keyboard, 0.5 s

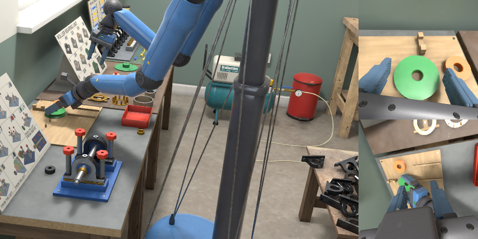R -288 607 1883, -28 96 2, 95 28 -11, 44. L -435 797 1789, -74 62 26, 33 0 94, 94. Base. Camera 832, 4 41 91, 100 -9 0

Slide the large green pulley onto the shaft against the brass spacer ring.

L> f13
